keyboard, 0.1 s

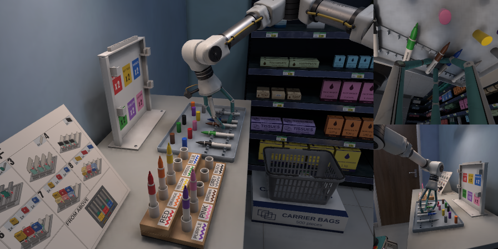R 126 465 889, 34 94 7, 27 -17 95, 25, tips 0 -19 199, 16 9 200, -16 9 199. Base. Camera 487, -1 46 89, 100 3 0

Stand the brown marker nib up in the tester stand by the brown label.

> x1 thumb 0 3 0 index -2 -1 0 middle 1 0 0
